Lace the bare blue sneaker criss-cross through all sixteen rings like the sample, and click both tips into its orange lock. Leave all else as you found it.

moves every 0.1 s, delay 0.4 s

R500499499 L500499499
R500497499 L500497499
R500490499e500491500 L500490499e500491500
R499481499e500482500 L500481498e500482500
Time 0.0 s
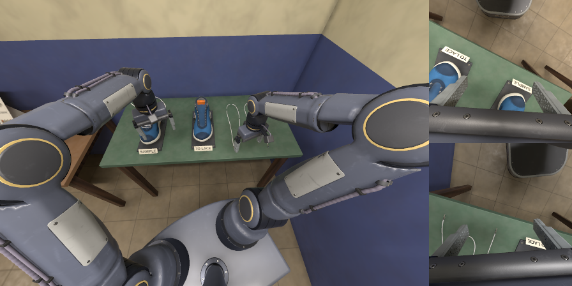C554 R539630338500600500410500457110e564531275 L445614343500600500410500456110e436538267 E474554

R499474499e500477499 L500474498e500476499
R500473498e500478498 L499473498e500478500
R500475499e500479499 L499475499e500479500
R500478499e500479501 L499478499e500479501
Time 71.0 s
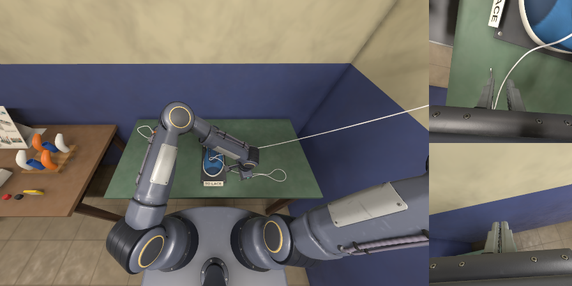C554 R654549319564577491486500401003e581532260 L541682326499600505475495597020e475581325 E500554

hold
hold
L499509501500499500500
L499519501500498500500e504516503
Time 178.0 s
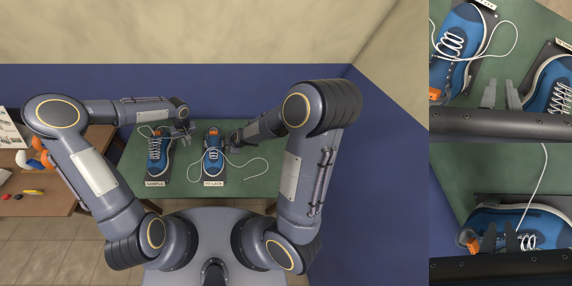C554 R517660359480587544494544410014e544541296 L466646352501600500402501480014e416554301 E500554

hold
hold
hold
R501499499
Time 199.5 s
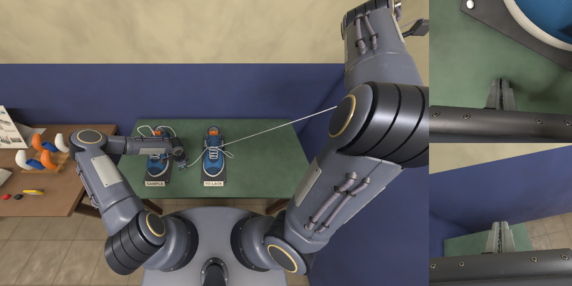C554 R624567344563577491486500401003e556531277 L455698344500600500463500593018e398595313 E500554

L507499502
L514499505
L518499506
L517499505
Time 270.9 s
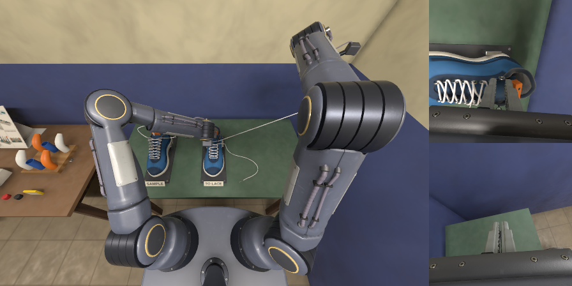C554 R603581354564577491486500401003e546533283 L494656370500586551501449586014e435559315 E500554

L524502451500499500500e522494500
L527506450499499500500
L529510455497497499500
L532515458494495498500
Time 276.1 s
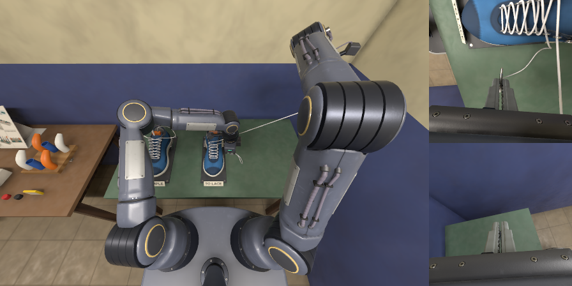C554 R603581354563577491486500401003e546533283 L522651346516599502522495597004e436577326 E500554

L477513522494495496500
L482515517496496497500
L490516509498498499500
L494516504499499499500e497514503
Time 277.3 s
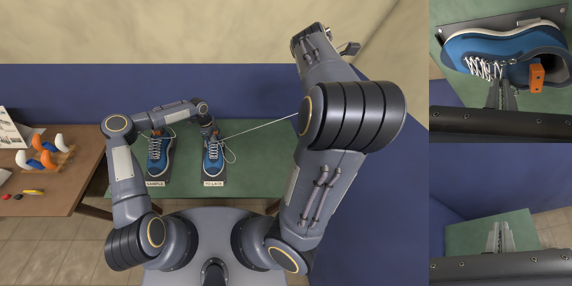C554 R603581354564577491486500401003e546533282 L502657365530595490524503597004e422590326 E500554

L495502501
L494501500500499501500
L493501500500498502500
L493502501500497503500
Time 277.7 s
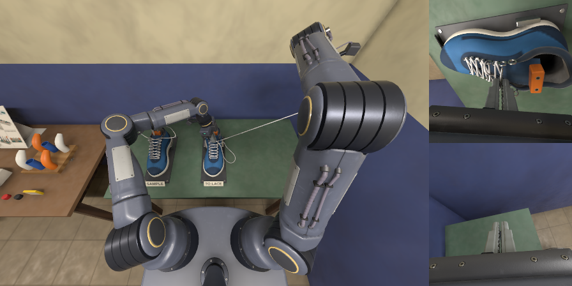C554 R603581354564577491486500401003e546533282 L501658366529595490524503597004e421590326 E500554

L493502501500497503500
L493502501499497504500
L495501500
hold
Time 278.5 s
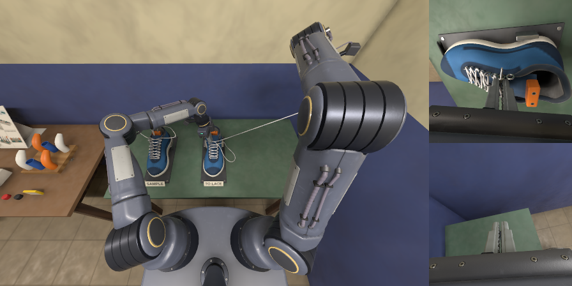C554 R603581354564577491486500401003e546533282 L497659367524596490519505598004e421589325 E500554

hold
L501499499501500500510
L501499499501500500509
L500499499500500500500
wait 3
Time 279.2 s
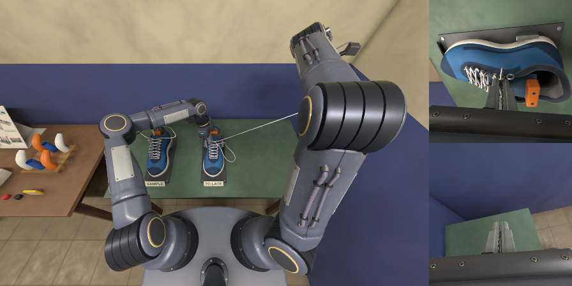C554 R603581354564577491486500401003e546533282 L497659367524597491519505598004e421589325 E500554

L500499499
L500495499
L500490499
L501486500
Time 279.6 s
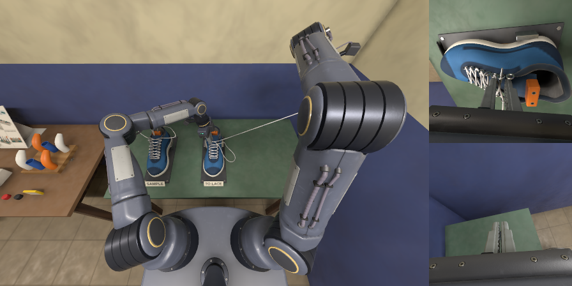C554 R603581354564577491486500401003e546533282 L497659367524596490519505598013e421589325 E500554

L500485500502499500500
L494492499508494501500
L488499498515488501500e481481484
L486503496519485501500e480477481
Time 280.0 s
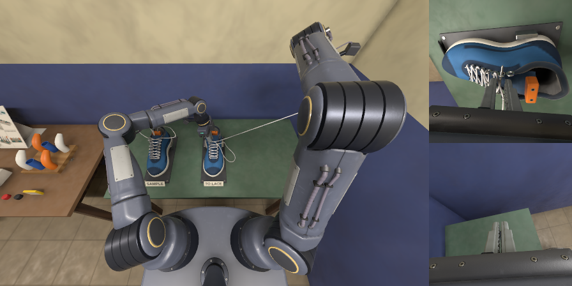C554 R603581354564577491486500401003e546533282 L497655367524596491519505598013e421587325 E500554

L486504496520484501500e487473481
L486504497521484502500e495470482
L487504497519485501500
L492501497512490500500
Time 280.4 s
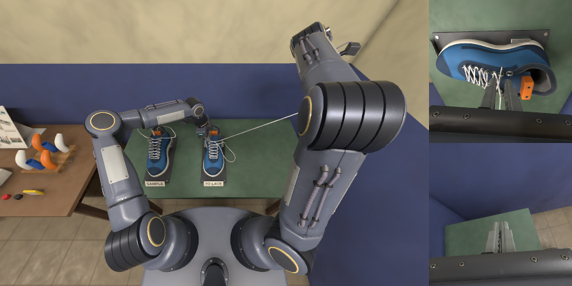C554 R603581354564577491486500401003e547533282 L493655366522596515502484599013e416580319 E500554

hold
hold
hold
L502505502
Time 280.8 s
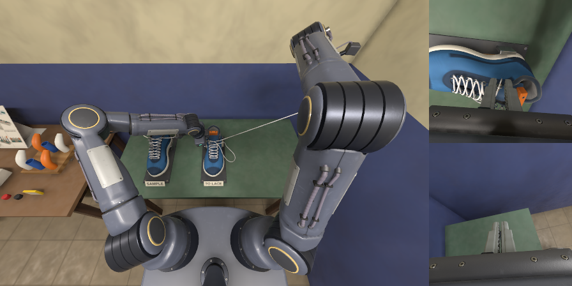C554 R603581354564577491486500401003e546533283 L488656366517590539486463592013e414569313 E500554

L502510504
L502510504
L501508503
L501505502
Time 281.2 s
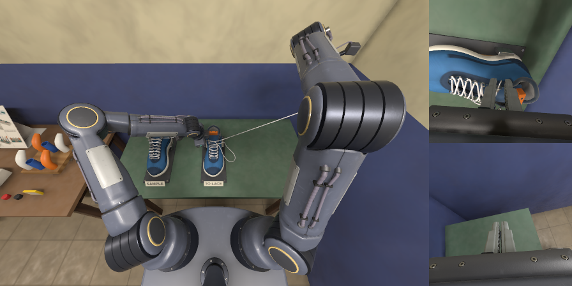C554 R603581354564577491486500401003e546533283 L489658366517591539486463592013e415569314 E500554

hold
hold
L500500499500500500487
hold
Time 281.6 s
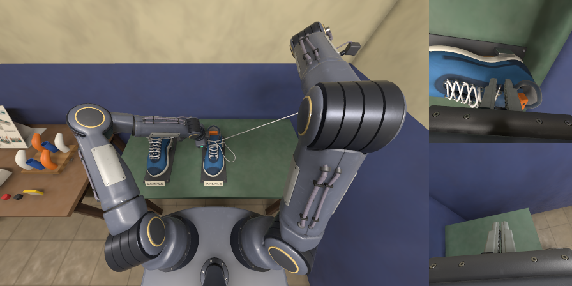C554 R603581354564577491486500401003e546533283 L489661368517591539485463592013e416572316 E500554

hold
hold
hold
hold
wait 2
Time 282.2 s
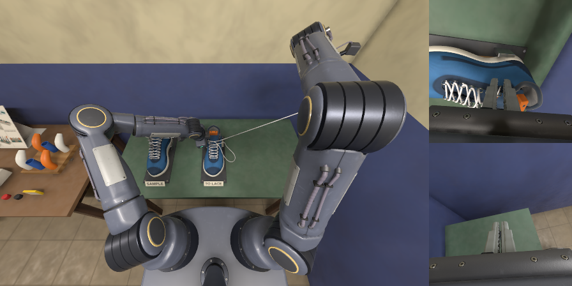C554 R603581354564577491486500401003e546533283 L489661368517591539486463592003e416572316 E500554

L489500497499499501500
L477501493498497501500
L470506487493493501500
L470512481488488502500e489503495
L472519476484484503500e492507500
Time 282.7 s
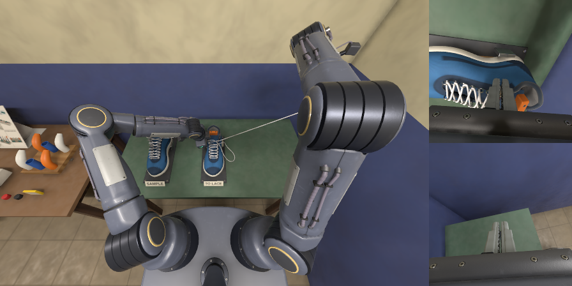C554 R603581354564577491486500401003e546533283 L487661367515591538485464592003e415572316 E500554

L472522473482481503500e494510502
L470525471482482503500
L468528470483484503500
L466530470487488503500
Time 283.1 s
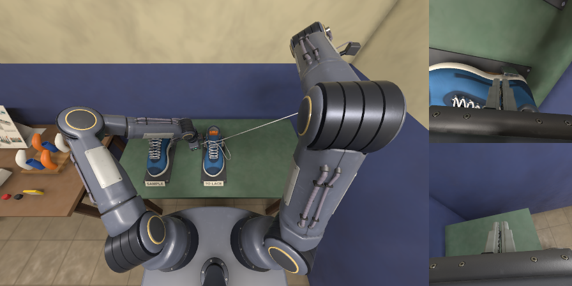C554 R603581354564577491486500401003e547533283 L475667360507597524469480593003e410572313 E500554

L465532471491491502500
L470531477496495501500e484515495
L478531484498498500500
L493531494
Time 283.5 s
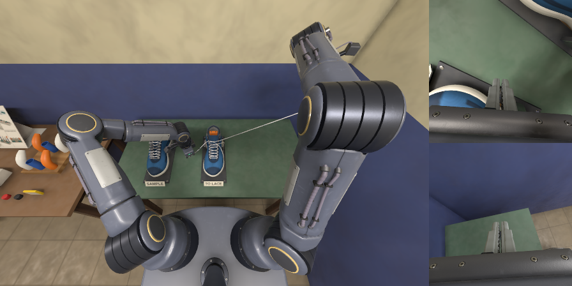C554 R603581354564577491486500401003e547533283 L463678349501600504451497587003e406576312 E500554

L504529502
L508520504
L504511502501500501517
L501504500
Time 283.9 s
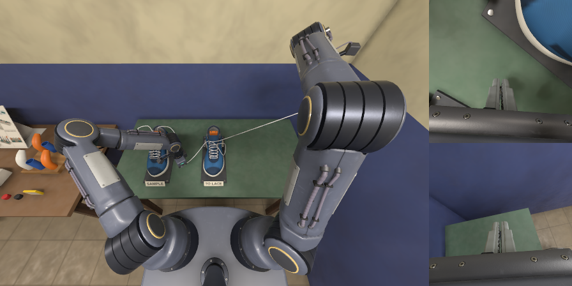C554 R603581354564577491486500401003e547533283 L454691343500600500447500585003e401583312 E500554

L500501499500500500500
hold
hold
hold
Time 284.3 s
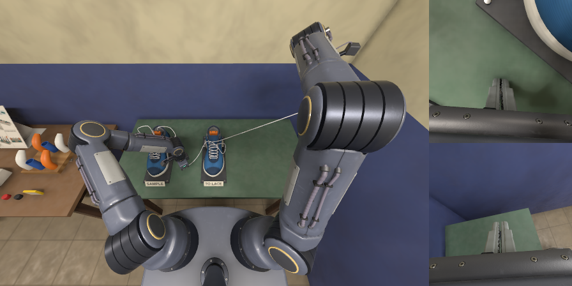C554 R603581354564577491486500401003e547533283 L455697344499600500447499585003e404587315 E500554

L502499500
L507499503
L512499507
L516499509
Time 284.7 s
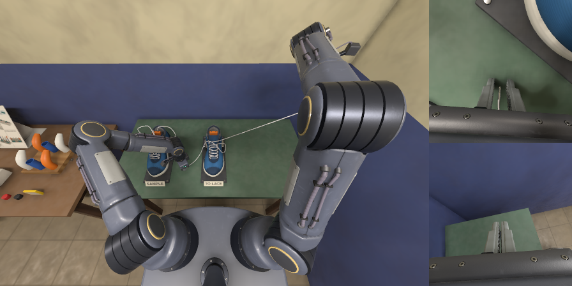C554 R603581354564577491486500401003e547533283 L455697344500600500447500585020e404587315 E500554

L515499508e508509508
L510499505e505506505
hold
hold
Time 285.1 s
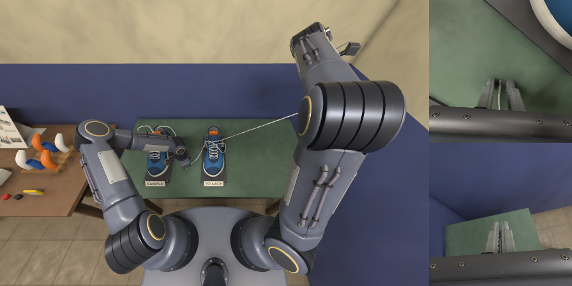C554 R603581354564577491486500401003e547533283 L460697347500600500447500585020e407588318 E500554

hold
L501500500500499500500
L502501501500498500500
hold
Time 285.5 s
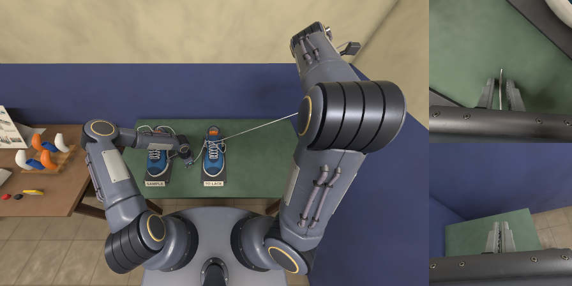C554 R603581354564577491486500401003e547533283 L462697348500600500447500585020e408590319 E500554

hold
L500500499
L500500499501500500480
hold
L500499499500500500500
hold
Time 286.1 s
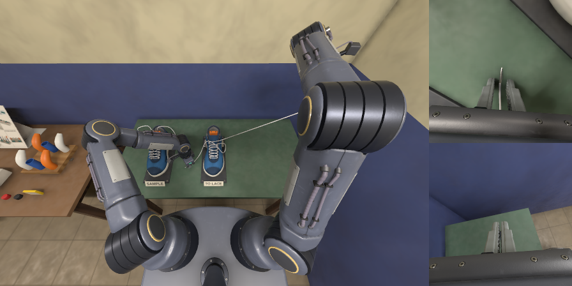C554 R603581354564577491486500401003e547533283 L462698348500600500446500584020e408590319 E500554

hold
hold
hold
hold
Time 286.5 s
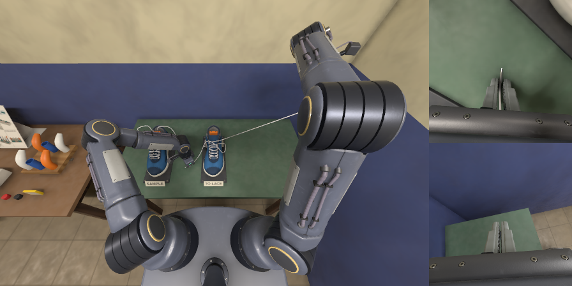C554 R603581354564577491486500401003e547533283 L462698348500600500446500584004e408590319 E500554

L494475497
L488451495
L485437495500501501500e485459472
L485440497499503502500e488465473
L485439501499505503500e493466474
L486439504498508504500e498469477
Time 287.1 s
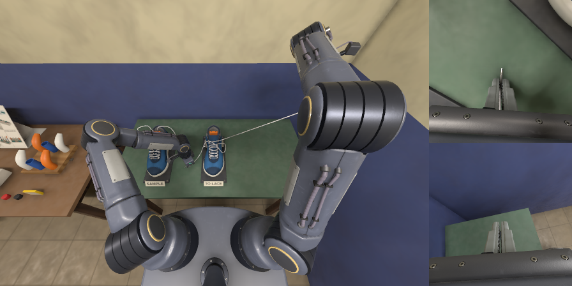C554 R603581354564577491486500401003e547533282 L461691348500600500446500584004e406582315 E500554

L487440507498510505500e502473481
L487440510497512506500e505477485
L487442512497513507500e508481490
L487441514497515508500e511484494
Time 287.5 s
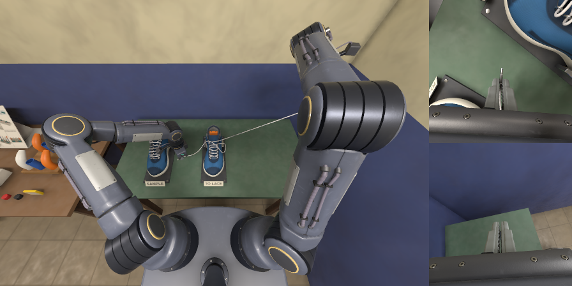C554 R603581354564577491486500401003e547533283 L455667348497600500450498587004e403568304 E500554

L485443514497514509500e512486496
L482445513497513510500e512488497
L478447510497511511500e511488497
L473449506497509513500e511488497
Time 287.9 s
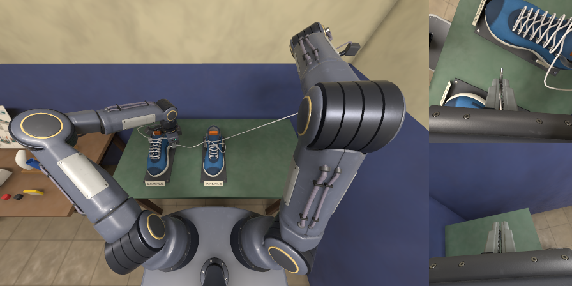C554 R603581354564577491486500401003e547533283 L449642352488599498466498594004e406560299 E500554

L467453503497506515500e510489495
L463456500497504516500e512486492
L460460497498501516500e513483488
L458462495498499516500e514481486
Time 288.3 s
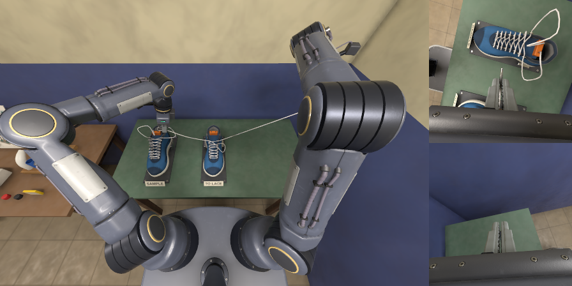C554 R603581354564577491486500401003e547533283 L441620357474596497484499599004e410554297 E500554

L456464493498499516500e514482486
L457466493498499515500e511485487
L463471494499499512500
L469474495500499508500
